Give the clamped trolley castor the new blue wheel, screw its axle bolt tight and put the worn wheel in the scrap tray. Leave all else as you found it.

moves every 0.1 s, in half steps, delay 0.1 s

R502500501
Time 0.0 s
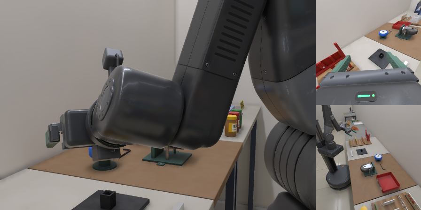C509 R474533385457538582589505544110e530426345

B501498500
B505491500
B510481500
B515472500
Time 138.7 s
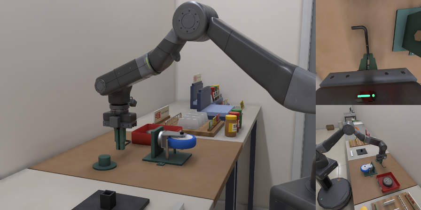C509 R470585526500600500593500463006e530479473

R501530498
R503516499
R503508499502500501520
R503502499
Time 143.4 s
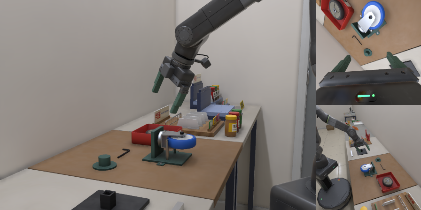C509 R508535499462589527546543422110e587426438

done
